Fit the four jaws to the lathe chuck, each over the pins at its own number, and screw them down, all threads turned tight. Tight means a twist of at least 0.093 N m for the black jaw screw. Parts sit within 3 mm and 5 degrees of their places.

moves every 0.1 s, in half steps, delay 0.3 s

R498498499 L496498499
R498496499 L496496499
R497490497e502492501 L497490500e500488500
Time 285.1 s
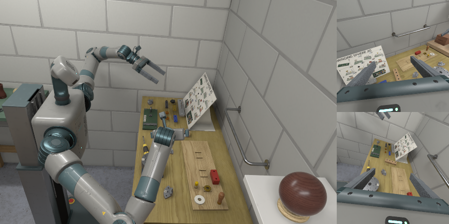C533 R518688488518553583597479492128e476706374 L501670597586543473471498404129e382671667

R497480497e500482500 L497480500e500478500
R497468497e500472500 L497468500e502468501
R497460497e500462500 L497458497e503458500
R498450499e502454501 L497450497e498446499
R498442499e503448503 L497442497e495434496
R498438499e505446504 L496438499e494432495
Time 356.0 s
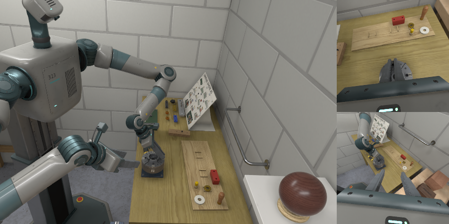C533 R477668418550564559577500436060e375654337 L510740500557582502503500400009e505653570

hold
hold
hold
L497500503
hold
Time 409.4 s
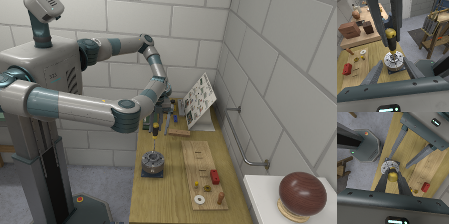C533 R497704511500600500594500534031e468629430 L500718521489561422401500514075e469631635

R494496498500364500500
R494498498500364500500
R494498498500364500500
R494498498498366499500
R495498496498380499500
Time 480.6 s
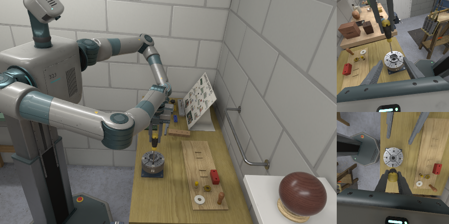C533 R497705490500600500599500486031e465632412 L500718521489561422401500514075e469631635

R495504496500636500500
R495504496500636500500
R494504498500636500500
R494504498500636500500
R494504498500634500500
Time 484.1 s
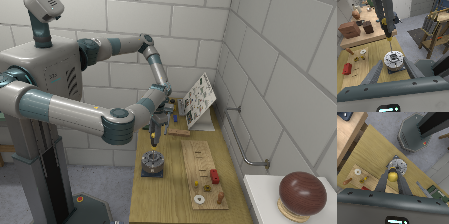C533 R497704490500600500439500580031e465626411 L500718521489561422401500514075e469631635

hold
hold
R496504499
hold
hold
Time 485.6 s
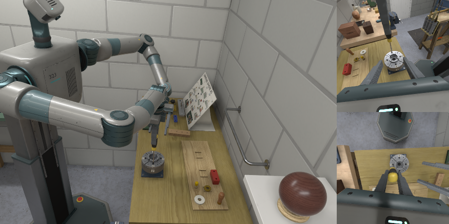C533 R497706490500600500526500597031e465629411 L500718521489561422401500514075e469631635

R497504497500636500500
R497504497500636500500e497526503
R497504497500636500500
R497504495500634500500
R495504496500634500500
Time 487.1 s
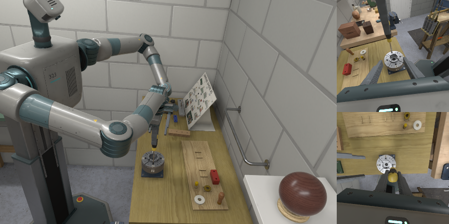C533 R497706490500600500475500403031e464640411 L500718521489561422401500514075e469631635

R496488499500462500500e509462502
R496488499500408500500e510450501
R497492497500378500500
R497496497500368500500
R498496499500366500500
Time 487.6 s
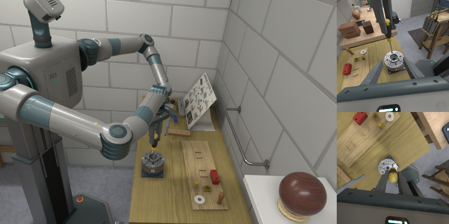C533 R497705490500600500433500426031e463641411 L500718521489561422401500514075e469631635

R500498500500364500500
R499496502500364500500
R496498502502364501500
R494498500502366501500
R496498499500366500500
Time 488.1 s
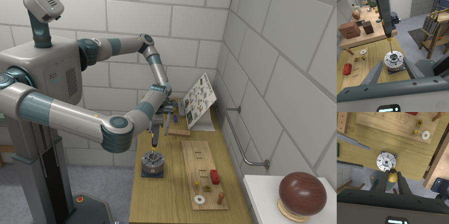C533 R497704489500600500527500404031e465634411 L500718521489561422401500514075e469631635

R497496497500364500500
R496496499500364500500
R496498499500364500500
R496498499500364500500
R496498499500364500500
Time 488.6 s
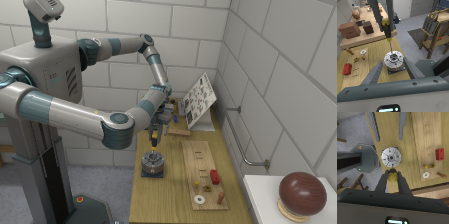C533 R497704490500600500597500476031e465631411 L500718521489561422401500514075e469631635

R496496499500364500500
R496496499500364500500
R497496497500364500500
R497498497500366500500
R497498497500366500500
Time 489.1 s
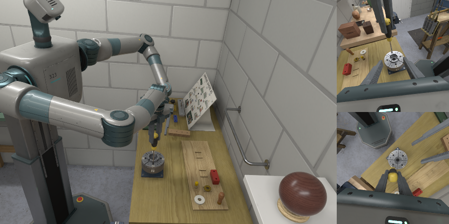C533 R497704490500600500568500573031e465628411 L500718521489561422401500514075e469631635

R497498497500366500500
R497498497500380500500
R496500499500400500500
R496502499500436500500
R496502499500466500500
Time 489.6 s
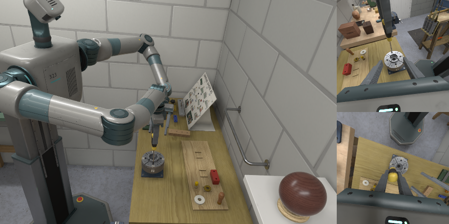C533 R497704490500600500470500595031e465626411 L500718521489561422401500514075e469631635

R497506497
R497508497
R496508499
R496504499500500500500
hold
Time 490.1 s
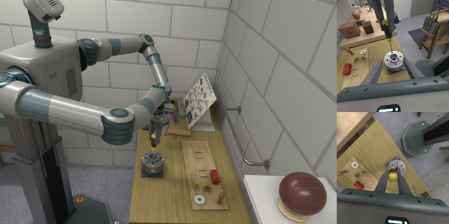C533 R497705490500600500429500570031e465626411 L500718521489561422401500514075e469631635

hold
R497506497500546500500
R496506499500592500500
R496506499500626500500
R497506500500634500500
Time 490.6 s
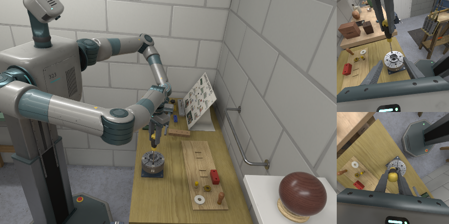C533 R497706490500600500429500570031e465626411 L500718521489561422401500514075e469631635

R498506499500636500500
R498506499500634500500
R497506497500634500500
R497506497500636500500
R497506497500636500500
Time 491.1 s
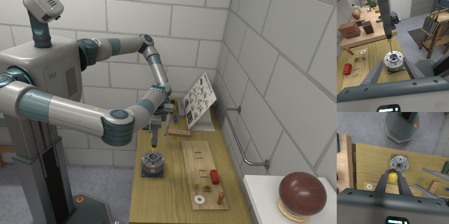C533 R497706490500600500506500600031e465628411 L500718521489561422401500514075e469631635

R497506497500636500500
R497506497500636500500
R498506496500636500500
R498506496500634500500
R497506495500634500500
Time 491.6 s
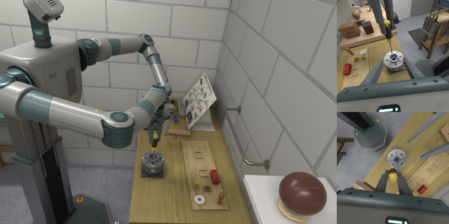C533 R497706490500600500589500545031e465630411 L500718521489561422401500514075e469631635

R495506496500636500500
R495506496500636500500
R495506496500636500500
R495506496500634500500
R495506496500636500500
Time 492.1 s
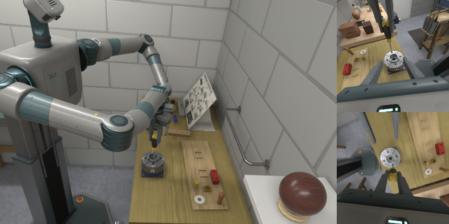C533 R497706490500600500584500446031e465633411 L500718521489561422401500514075e469631635

R495506496499636502500
R495506496499636502500
R495506496500634500500
R494504498500630500500
R494498498500586500500
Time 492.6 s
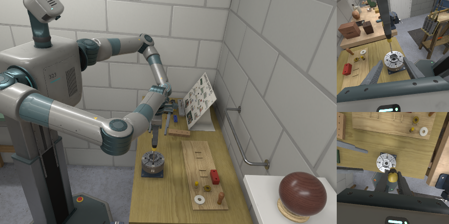C533 R497706490500600500495500400031e464637411 L500718521489561422401500514075e469631635

R497490497502530501500
R497488497500462503500
R498488499499410502500
R497494500500378500500
R497496500500368500500
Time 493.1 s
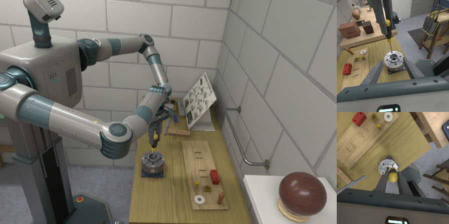C533 R497706489501600500427501431031e463641411 L500718521489561422401500514075e469631635

R497498500500364500500
R497496500500364500500
R497498500500364500500
R496496499502366501500
R496496499502364501500
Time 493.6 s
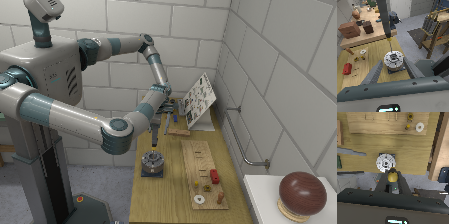C533 R497705490499600500505500400031e464636411 L500718521489561422401500514075e469631635

R496498499502364501500
R496498499500364500500
R497498500500364500500
R497496500500364500500
R496498499500366500500
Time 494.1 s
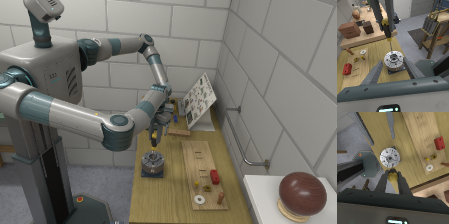C533 R497705490499600500590500456031e465632411 L500718521489561422401500514075e469631635

R496498499500366500500
R495498496500364500500
R497496497502364501500
R497496497500364500500
R496498499500364500500
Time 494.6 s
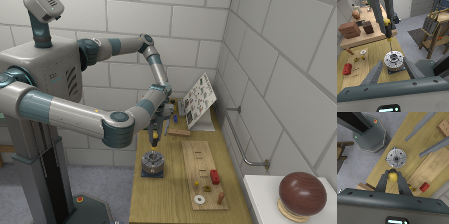C533 R497705490500600499583500556031e465629411 L500718521489561422401500514075e469631635

R496498499500364500500
R496498499500366500500
R497498497500382500500
R497500497500402500500
R497502497500436500500
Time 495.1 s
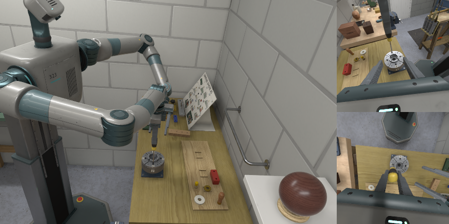C533 R497705490500600500491500600031e465627411 L500718521489561422401500514075e469631635

R497502497500466500500
R496506499
R496508499500496500500
R496508499
hold
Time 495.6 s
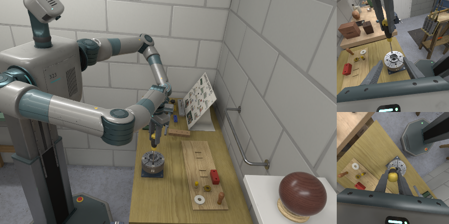C533 R497705490500600500431500572031e465627411 L500718521489561422401500514075e469631635

hold
hold
R497506497500546500500
R496506499500592500500
R496506499500626500500
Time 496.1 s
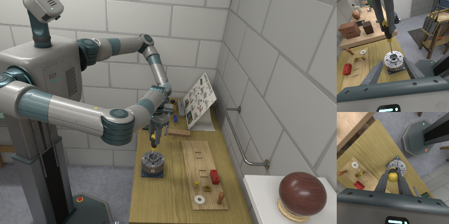C533 R497706490500600500429500571031e465627411 L500718521489561422401500514075e469631635

R497506497500636500500
R498506499500638500500
R498506499500640500500
R497506497500640500500
R497506497500640500500
